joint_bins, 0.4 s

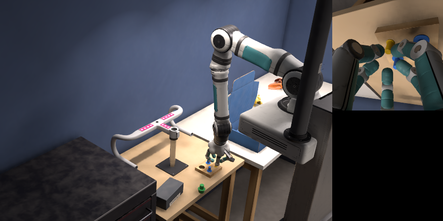R joints -6 72 118 38 -28 -56, 439 -30 72, 25 -26 -93, 88 45 11, 26, tips 0 -21 147, 20 -7 147, 12 17 146, -13 17 147, -20 -7 147. Torso joints 970. Base. Camera -636 1321 1251, 65 -60 -47, -66 -75 4

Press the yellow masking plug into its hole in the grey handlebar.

131 143 114 123 126 129 41 128 128 128 128 128 128 128 128 128 128 128 128 128 128 128 128 128 128 128
